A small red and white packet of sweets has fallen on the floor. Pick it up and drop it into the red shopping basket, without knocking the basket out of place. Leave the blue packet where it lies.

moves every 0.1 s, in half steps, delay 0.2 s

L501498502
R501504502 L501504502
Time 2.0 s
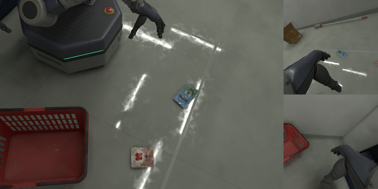C564 R390653374502600494407500464096t515488623i521606624m504606625r487607622l472604602e429643452 L523661390496597477403491478096t515512623i521394624m504394625r487393622l472396602e430642391

R499516502e500518500 L500518500e499518502
R499534502e500536500 L498534501e498534501
R500546500e498546501 L498546501e497544503
R500550500e497546503 L501550502e496544507
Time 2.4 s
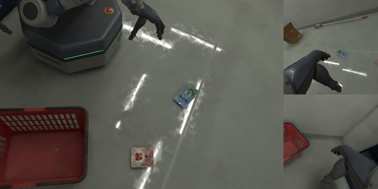C564 R390657374502600494407500464096t515488623i521606624m504606625r487607622l472604602e429645452 L523664390496597477403491478096t515512623i521394624m504394625r487393622l472396602e430644392

R499544502e499542502 L501544502e497540505
R501536502e500538500 L499536502e500538500
R500532500e501536498 L499532502e501538496
R500524500e505530495 L500522500e506536490
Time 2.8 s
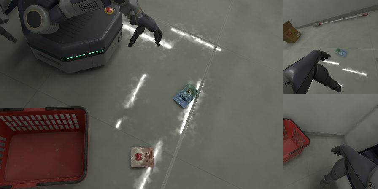C564 R390667374502600494407500464096t515488623i521606624m504606625r487607622l472604602e429655452 L523674390496597478403491478096t515512623i521394624m504394625r487393622l472396602e429653393

L500508500e506520492
hold
R499498502
hold
